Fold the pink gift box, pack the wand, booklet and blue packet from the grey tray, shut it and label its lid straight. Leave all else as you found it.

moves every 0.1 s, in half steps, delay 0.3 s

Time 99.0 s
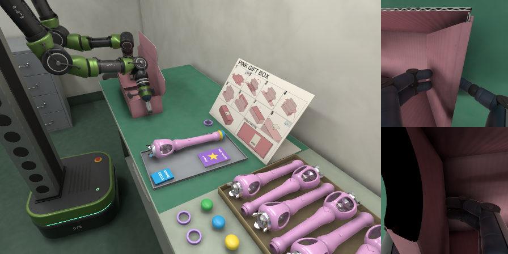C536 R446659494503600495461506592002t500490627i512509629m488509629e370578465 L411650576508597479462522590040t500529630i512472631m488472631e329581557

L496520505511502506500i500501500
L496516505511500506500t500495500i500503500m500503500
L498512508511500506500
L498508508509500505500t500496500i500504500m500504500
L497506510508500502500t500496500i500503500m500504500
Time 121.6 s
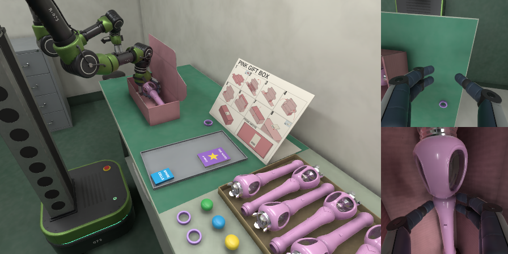C536 R448649532537591519581458541042t500471645i512531647m488529646e397578455 L391623594503600492455509589039t500529646i512472647m488472647e332582529

hold
Rm500501501
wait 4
R497498496
hold
hold
hold
R486460488500496500500i500501500
R477420475500490500500t500498501i500502500m500502500
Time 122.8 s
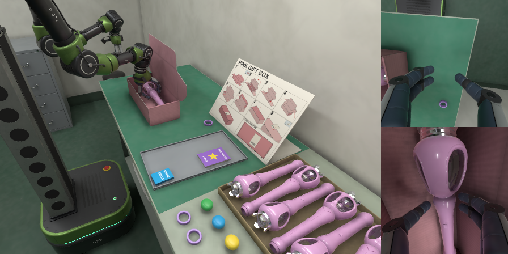C536 R448649532537591519581458541052t500465645i512534647m488534647e397578455 L391623594503600492455509589039t500529646i512472647m488472647e332582529

R477392453506478496500
R490394430511466492500t500497501i500503500m500503500
R511418414512454484500t500498500
R531442406509446478500t500497500i500503500m500503500
R545466404499438475500
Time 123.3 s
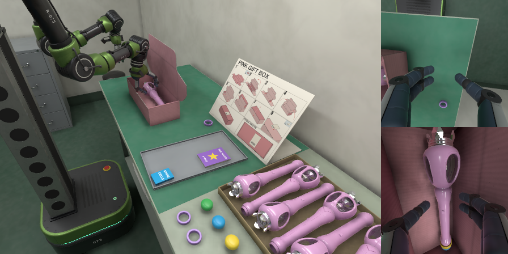C536 R445638528536590523578457546055t500463646i512536647m488536647e394580450 L391623594503600492455509589039t500529646i512472647m488472647e332582529

R553482406487434473500t500497500i500503500m500504500
R556490409474432476500
R556494409461432479500t500497500i500504500m500503500
R558494410454434484500i500503500
R558494410447436489500t500497500i500504500m500503500
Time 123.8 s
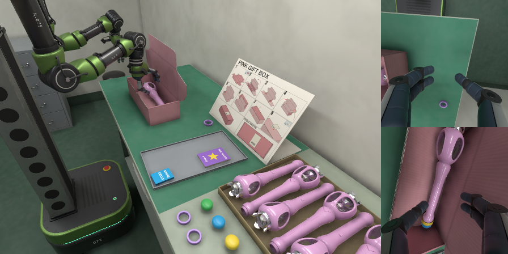C536 R452628510536584540547447571063t500459646i512539647m488539647e386582435 L391623594503600492455509589039t500529646i512472647m488472647e332582529

R560494411445442499500
R563496409441450506500t500497500i500503500m500504500
R570498403445460515500
R576500397449468522500t500497500i500503500m500503500
R581502391462472517500i500502500
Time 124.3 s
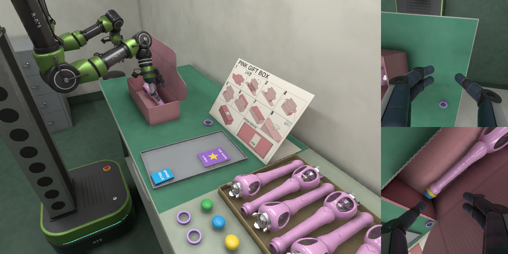C536 R463627492527593526505472596070t500456646i512543647m488543647e386582435 L391623594503600492455509589039t500529646i512472647m488472647e332582529

R583506387474472512500t500498500i500502500m500502500 L498498499
R582512384486474506500
R582514384493478505500t500498500i500502500m500502500
R584516385496484504500
R587516387497486505500
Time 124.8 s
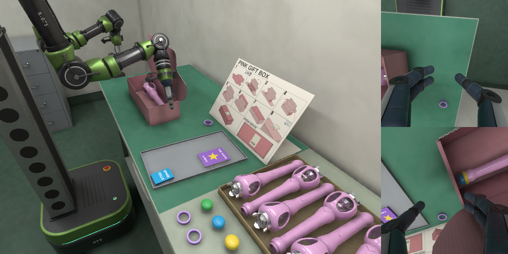C536 R478628471513599504484498599076t500453646i512546647m488546647e395581440 L391623594503600492455509589039t500529646i512472647m488472647e332582529

R587518387497488505500i500501500
R587518387497488505500t500498500i500502500m500502500
R585518388497488505500
R585518388499488506500
R585518388499488506500
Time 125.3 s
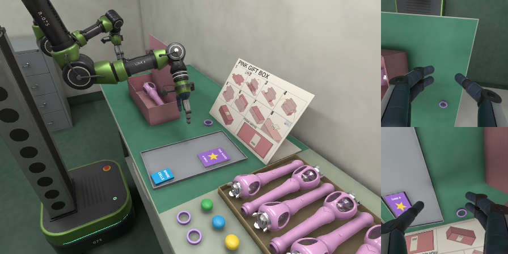C536 R495631448507600503473499596079t500451646i512548647m488548647e403580438 L391623594503600492455509589039t500529646i512472647m488472647e332582529

R586518386497488505500t500499500i500501500m500501500
R585518388497488505500
R582516393497490505500i500501500
R559510422498492504500
hold
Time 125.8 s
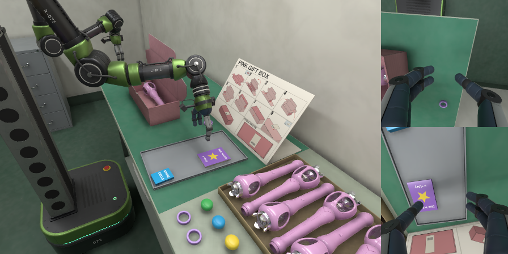C536 R512635426502600502465498594083t500449646i512549647m488549647e417576435 L391623594503600492455509589039t500529646i512472647m488472647e332582529

hold
hold
hold
hold
hold
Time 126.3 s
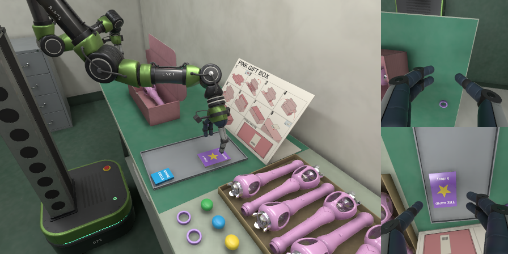C536 R521638413499600502461498592083t500449646i512550647m488550647e429570430 L391623594503600492455508589039t500529646i512472647m488472647e332582529

hold
R499498502
R499498502
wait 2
R496526504
R492554507498502499500
R492576507
